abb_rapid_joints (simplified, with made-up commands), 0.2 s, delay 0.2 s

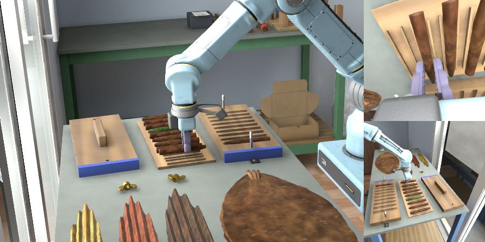R joints -10 37 -5 93 -11 59 -15, 602 66 35, -1 0 -100, 3 -100 0, 15. Torso joints 396. Camera 813 1495 627, -13 -93 -34, -99 16 -5
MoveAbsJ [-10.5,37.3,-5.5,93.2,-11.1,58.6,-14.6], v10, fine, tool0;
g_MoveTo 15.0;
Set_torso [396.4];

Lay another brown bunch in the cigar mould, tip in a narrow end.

MoveAbsJ [-18.5,31.4,-16.6,96.4,-6.6,63.7,14.6], v300, fine, tool0;
g_MoveTo 11.8;
